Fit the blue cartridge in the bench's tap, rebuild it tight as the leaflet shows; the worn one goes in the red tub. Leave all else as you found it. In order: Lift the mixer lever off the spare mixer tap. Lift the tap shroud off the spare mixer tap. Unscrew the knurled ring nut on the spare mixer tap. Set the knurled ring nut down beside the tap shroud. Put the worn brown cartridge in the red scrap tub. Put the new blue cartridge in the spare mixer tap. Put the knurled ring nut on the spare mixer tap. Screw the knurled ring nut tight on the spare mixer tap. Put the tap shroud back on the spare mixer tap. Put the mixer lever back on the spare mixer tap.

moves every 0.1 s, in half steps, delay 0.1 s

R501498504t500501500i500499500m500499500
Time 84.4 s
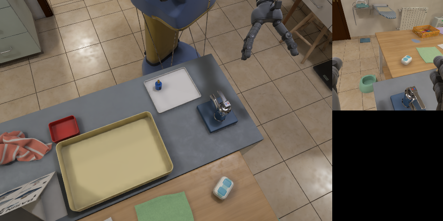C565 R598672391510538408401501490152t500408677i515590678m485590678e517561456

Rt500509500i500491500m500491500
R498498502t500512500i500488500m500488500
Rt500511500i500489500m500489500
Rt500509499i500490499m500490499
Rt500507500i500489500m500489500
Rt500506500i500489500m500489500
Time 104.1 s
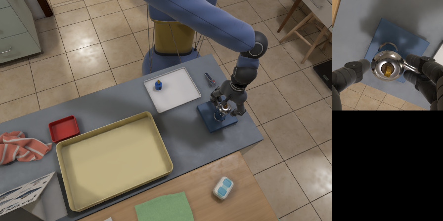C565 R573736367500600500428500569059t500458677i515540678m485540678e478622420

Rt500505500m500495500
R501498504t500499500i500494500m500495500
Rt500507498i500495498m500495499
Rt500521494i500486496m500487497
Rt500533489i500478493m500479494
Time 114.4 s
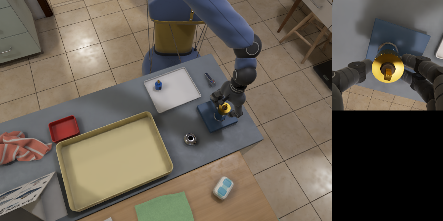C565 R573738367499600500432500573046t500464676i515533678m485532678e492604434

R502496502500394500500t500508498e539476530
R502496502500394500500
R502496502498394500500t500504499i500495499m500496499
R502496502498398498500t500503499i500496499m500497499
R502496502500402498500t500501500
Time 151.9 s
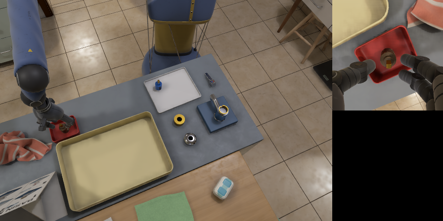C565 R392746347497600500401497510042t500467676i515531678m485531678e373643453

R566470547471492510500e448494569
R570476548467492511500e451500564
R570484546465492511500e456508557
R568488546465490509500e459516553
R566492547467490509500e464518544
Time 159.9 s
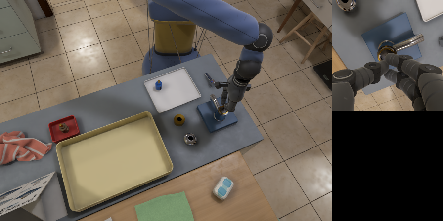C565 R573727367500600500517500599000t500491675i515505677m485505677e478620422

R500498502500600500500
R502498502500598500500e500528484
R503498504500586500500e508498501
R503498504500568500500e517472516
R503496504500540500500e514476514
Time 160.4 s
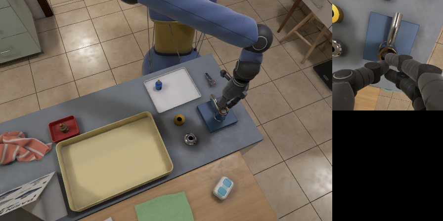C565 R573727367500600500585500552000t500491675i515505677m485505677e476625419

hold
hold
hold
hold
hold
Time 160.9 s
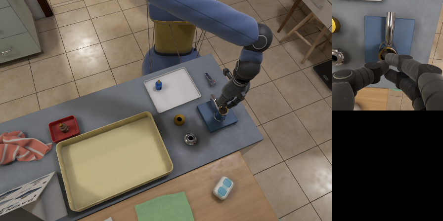C565 R572727367500600500591500542000t500491675i515505677m485505677e477621421

R480502513t500499500i500501500m500501500e485480510
R454508527t500490501i500511501m500511501e456472515
R427510541t500480502i500519501m500519501e423484510
R412514548t500478501i500525501m500525501e403500503
R404516549t500484500e398502505
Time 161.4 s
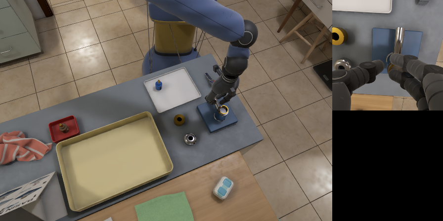C565 R561730373500600499591500542016t500478677i515517678m485517678e467617423

R405516551
R405518553t500497500
R407516553502498502500
R407516553e408504522
R405516551e407504526
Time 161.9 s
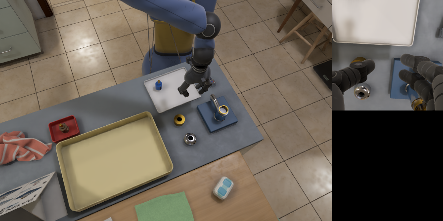C565 R535734386500600499590500543043t500466677i515532678m485532678e439618427

R405518553e405510529
R405518551e406514531
R409516550e410514534
R414514547e414514535
R431512539500498502500
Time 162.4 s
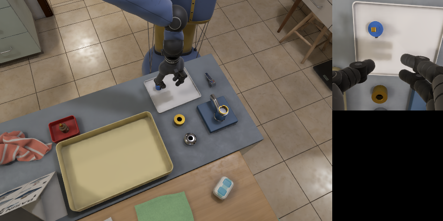C565 R509740400500600500590500543043t500466677i515532678m485532678e414619436

R452508528
R476502516
hold
hold
hold
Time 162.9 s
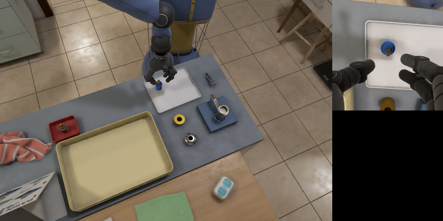C565 R500741404500600500590500544043t500466677i515532678m485532678e403621441

R494512515500498500500
R488528528500494500500
R489550524500492500500e486528490
R496562515500490500500t500504500i500495500m500495500e497534480
R501558506t500505500i500494500e501532480
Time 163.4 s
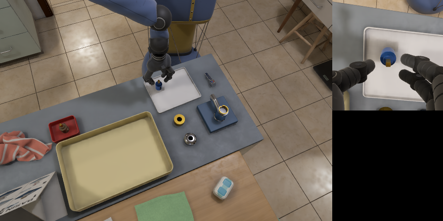C565 R498749408500600500588500548043t500466677i515532678m485532678e401624440

R502540502t500505500m500495500e500528484
R503522504500500500500t500505500i500494500m500495500
R501506504t500505500i500494500m500495500
Rt500505500i500494500m500495500
R502498502t500499500i500494500m500494500
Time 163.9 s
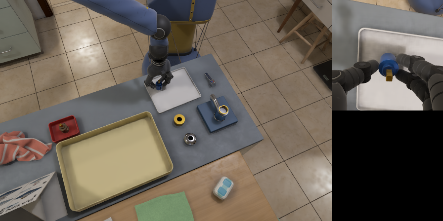C565 R498757409500600500587500549028t500474677i515523679m485524678e402629437

Rt500504499i500497499m500497499
Rt500511496i500493497m500493497
Rt500519493i500489495m500489495
Rt500519493i500488495m500488495
R502494502i500487495m500487495
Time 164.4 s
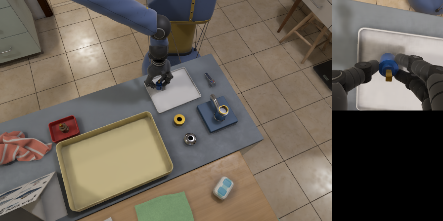C565 R498758409500600500587500549024t500475676i515521678m485522678e402629436

R502482502m500487496
R502468502
R502462502
R500464502
R500478502
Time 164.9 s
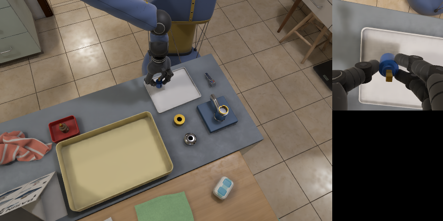C565 R498752409500600500587500549024t500475676i515521678m485522678e401627438

R502490502
hold
hold
R514478496500488500500e509486503
R526460488500478500500e523474503
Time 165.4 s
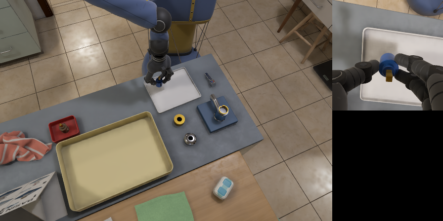C565 R498750409500600500587500550024t500475676i515521678m485522678e401626439

R543452479500470500500e538470496
R555458473500464502500
R562462468500462502500
R562466468500464500500
R564468468500464500500
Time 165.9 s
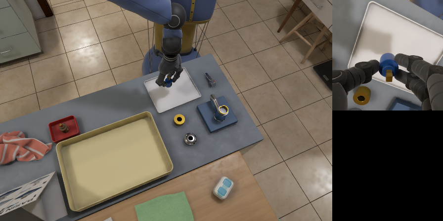C565 R511739401499600501567500574024t500475676i515521678m485522678e413618437

R564468468498464500500e563478486
R566470466498462500500e565478488
R566472468500462500500e565482486
R568476465500464500500e567486486
R568478465500464500500e569488487
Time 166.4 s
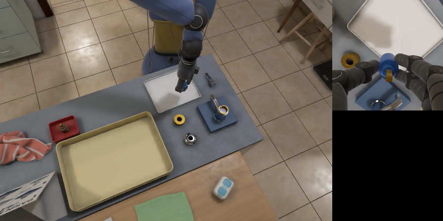C565 R528732392499600501538499592024t500475676i515521678m485522678e431612433

R568478465498462500500e569490489
R568478465498464500500e570490491
R568480465500464498500e573490491
R568482465500464500500
R568482465498462500500
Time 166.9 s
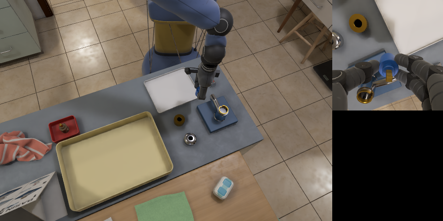C565 R546727382498600502505499600024t500475676i515521678m485522678e451608431

R570486465498462500500
R570488465500464498500
R569492463500464498500
R569496463498462500500
R566504468498464500500
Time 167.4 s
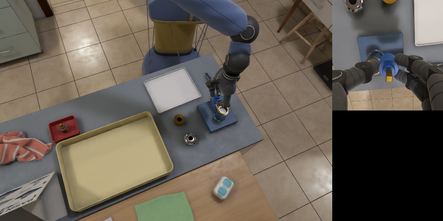C565 R564725372498600502470498595024t500475676i515521678m485522678e472607430

R549512476498472500500e562512499
R530518485498476498500e540512498
R511512494500468498500
R504502501500452498500
R503496504500432498500
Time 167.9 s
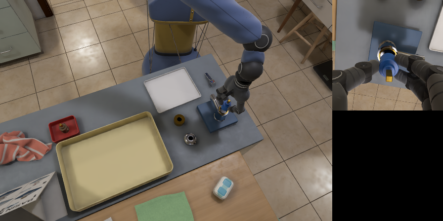C565 R573728367498600501443498582024t500475676i515521678m485522678e487608431

R503496504500414500500
R502498502500406500500
R502498502500406500500
R502498502502404498500e529472528
R502496502502406498500
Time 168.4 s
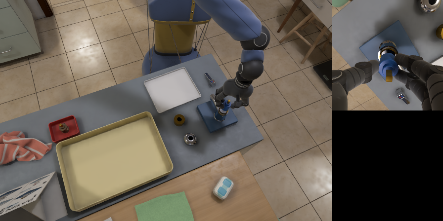C565 R573728367497600501401497515024t500475676i515521678m485522678e492601437

R501496504500418500500e509496505
R500496502500436500500e487518482
R500498500500464500500
R500498500500488500500
hold
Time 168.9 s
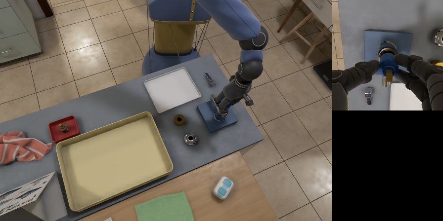C565 R573728367498600501409498459024t500475676i515521678m485522678e494599439

hold
R503512504e492524477
R502528502e486540464
R500534500e491538467
R500530502e499526480
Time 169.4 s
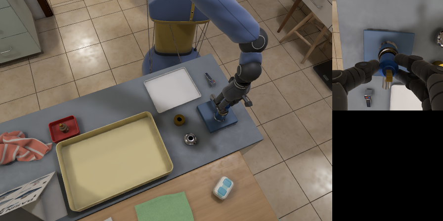C565 R573732367498600501409498459024t500475676i515521678m485522678e492603436

R503524504
R503518504
R501508504
hold
R502502502
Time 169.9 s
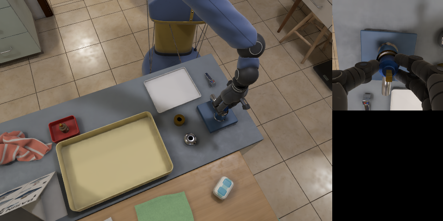C565 R573737367498600500409498459024t500475676i515521678m485522678e492606433

hold
Rt500513496i500491497m500490497
R502504502t500504499i500497499m500497499
Rt500499500i500501500m500501500
Rt500498500i500502500m500502500
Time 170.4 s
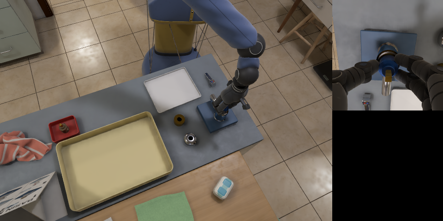C565 R573737367497600500409498459025t500474677i515521677m485523678e492606433

Rt500497499i500504500m500504500
R500504502t500497499i500505500m500505500
Rt500493500i500512501m500510501
Rt500495501i500514502
Ri500514503m500504501
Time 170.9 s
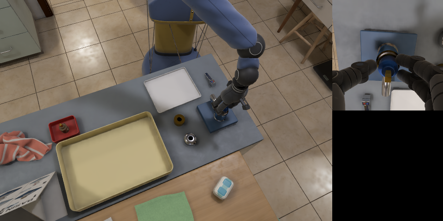C565 R573738367498600500409498459037t500468676i515527677m485529678e492606433

R502494502i500503501m500501500
R503474504
R503452504t500495500i500502500m500505500
R500436502500496500500t500491500i500507500m500509500
R496434501500494500500
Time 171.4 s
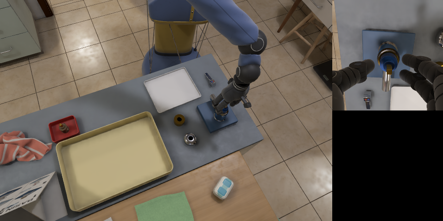C565 R573732367498600500409498459048t500464677i515535679m485534678e491604434

R480444501500488500500
R459460498500482500500
R433486496502476500500e443496495
R414508495502470500500e415516474
R406528494502468500500e411524473
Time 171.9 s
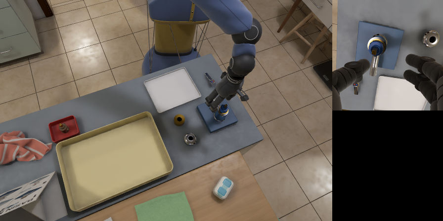C565 R562722366498600501417499445060t500458677i515541678m485541678e484597439

R406538494500468500500
R413546497500468500500
R417548497500468500500
R419556496500468500500e436528479
R420562494498468500500e431542472
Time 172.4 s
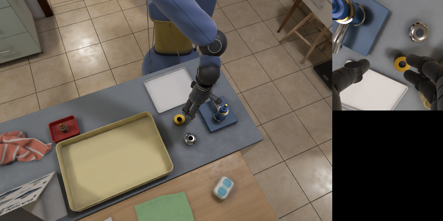C565 R538734364499600501437500422061t500458677i515541678m485541678e463600436

R430566494498470500500
R445562498500474500500
R470546501500480500500
R488532502498486500500
R496516503
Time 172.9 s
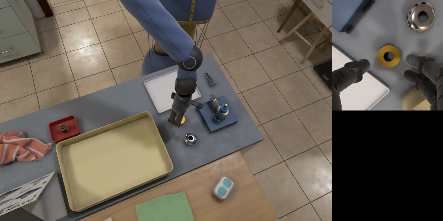C565 R523750363500600500457501410061t500458677i515541678m485541678e451608431

hold
hold
hold
R506512499
R510526497
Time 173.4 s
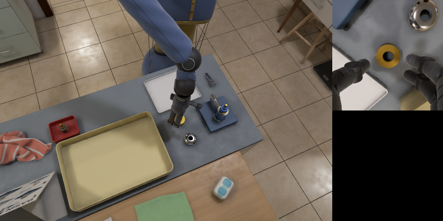C565 R523751363500600500459500409061t500458677i515541678m485541678e450609431

R510538497
R506542497500502500500t500505500i500495500m500496500
R502536502i500494500m500495500
R502522502500500500500t500505500
R503512504t500506500i500494500m500495500
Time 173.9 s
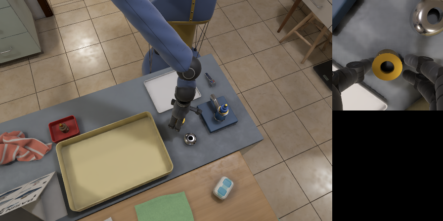C565 R524761362500600500458500409053t500461677i515537679m485537678e452615426

Rt500506500i500494500m500495500
Rt500502500i500494500m500495500
Rt500499500i500499500m500495500
Rt500507498i500495498m500496499
R502498502t500520494i500487496m500489497
R502496502t500531489i500479493m500481494
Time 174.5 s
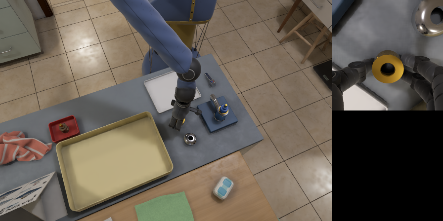C565 R524763362500600500458500409045t500464677i515532679m485532678e453616425

R504482501t500532488i500477492m500478493
R509466503i500476492m500477492
R525452504500498500500m500477493
R542442508
R558430509500496500500
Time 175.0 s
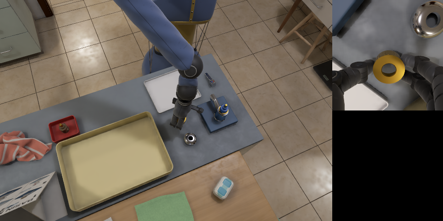C565 R526757362500600500459500409041t500468676i515531678m485532678e453613427

R568426510500496500500
R572424509500496500500
R574426511500496500500
R577428513500496500500
R578428510500496500500
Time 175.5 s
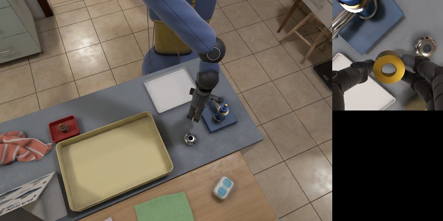C565 R543739365500600500462500408041t500468676i515531678m485532678e464604432

R580430510500496500500
R579438512500496500500
R575450513500496500500
R564466510
R545488505500498500500
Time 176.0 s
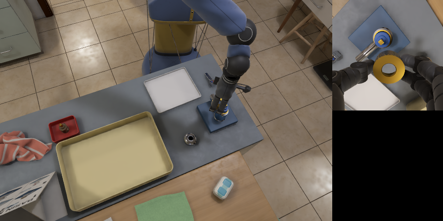C565 R564722367500600500465500406041t500468676i515531678m485532678e480598437

R525506504
R510510502
hold
hold
hold
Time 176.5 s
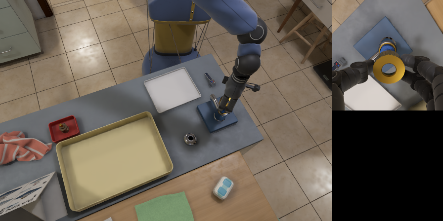C565 R570722367500600500466500406041t500468676i515531678m485532678e485599437

R510514502
R516530502500500502500
R514542502
R508540501498500502500
R502540502
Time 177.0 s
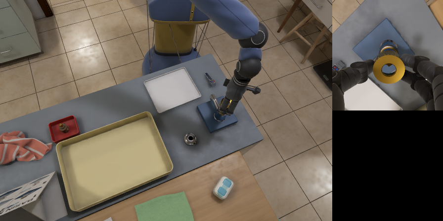C565 R573728368499600501466500406041t500468676i515531678m485532678e488603435

R501536504
R501530504
R502520502
R502510502
hold
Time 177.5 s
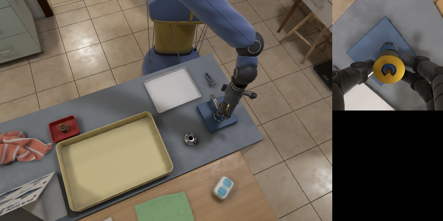C565 R573737367499600500466499406041t500468676i515531678m485532678e489607432

hold
R501500504500510500500
R501500504500520500500
R501502504500528500500
R501502504502538500500
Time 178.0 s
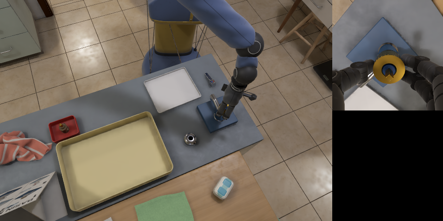C565 R573737367499600499457499409041t500468676i515531678m485532678e488608431

R500502502502554500500
R500502502502570500500
R501502504502590500500
R499502504502604500500e481542470
R499502504502608500500
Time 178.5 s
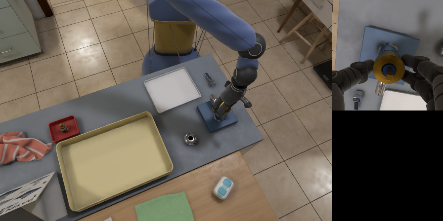C565 R573737367499600500412500452041t500468676i515531678m485532678e484614426

R499502504500608500500
R499502504500606500500
R499502504502606500500
R497502507502604500500
R497502507502604500500e487540478
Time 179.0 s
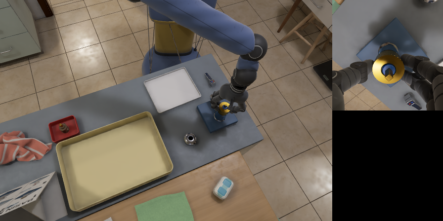C565 R573737367500600501411500545041t500467676i515531677m485531678e479624419

R499502506502604500500
R499502506500602500500
R499502506500600502500
R499502506502600502500
R499502506502602502500t500521494i500485496m500486496e496536484
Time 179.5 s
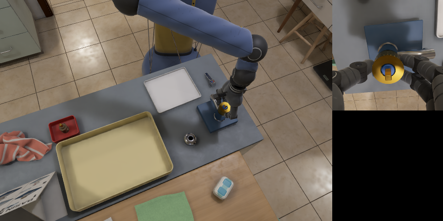C565 R573737367501600500484500599041t500467676i515530677m485531677e475633415

R499502506502602500500t500505499i500496499m500496499
R499504506500600500500t500499500i500501500m500501500
R499504506500596502500e503522491
R499502504502592502500e509494503
R503498504502590500500t500501500
